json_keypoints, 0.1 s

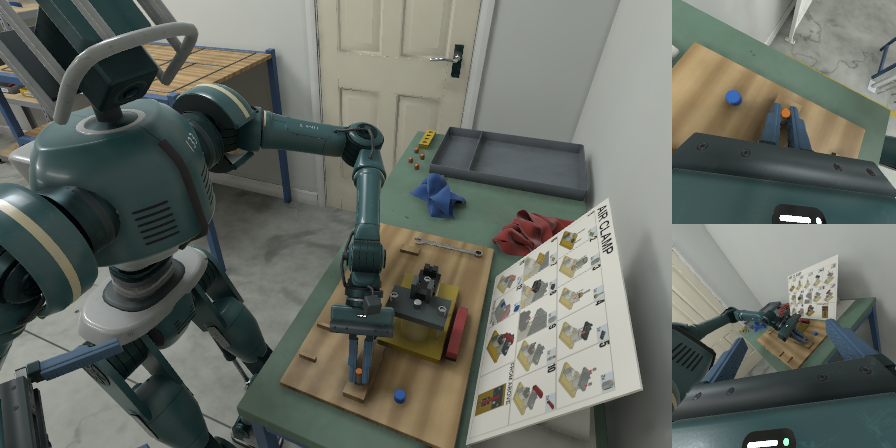R 293 -302 1149, 57 82 -7, 77 -57 -30, 110. L 459 -30 896, 18 -65 -74, -97 -25 -1, 11. Base. Camera 600 -424 1542, -33 73 -60, 92 39 -3
{"right": {"points": [224.2, -400.0, 1157.0, 243.2, -265.3, 1168.1, 343.0, -338.9, 1129.2]}, "left": {"points": [437.6, 47.6, 984.9, 443.7, -33.8, 895.6, 473.6, -25.9, 895.9]}, "base": [0.0, 0.0, 0.000]}

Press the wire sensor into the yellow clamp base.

{"left": {"points": [437.8, 48.1, 989.5, 449.2, -31.9, 900.1, 468.5, -26.8, 900.3]}, "base": [0.1, 0.0, 0.000]}
